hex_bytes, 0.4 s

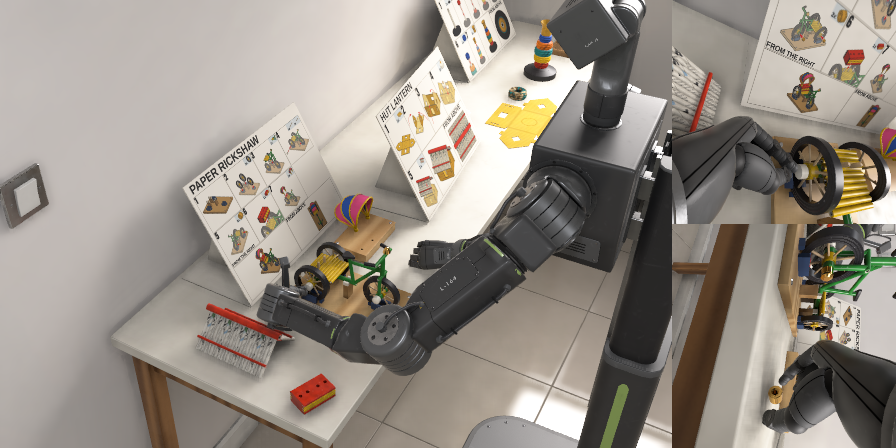R 191 1191 1428, -26 63 73, -96 -13 -23, 21, tips 12 14 105, 13 59 106, 6 37 62, -9 34 55, -19 34 48. L -73 1149 1282, 64 39 66, 74 -53 -41, 0, tips 8 -39 102, 17 -40 105, 5 -37 58, -8 -35 51, -18 -34 46. Base. Camera 1984, 0 60 80, 100 0 0

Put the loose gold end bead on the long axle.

7CD7FE80085AB5F7C5C628058107FE80080080080080080080080080080380080F800800800800800800FF8800800800800800800800800800800800800800800800800800800
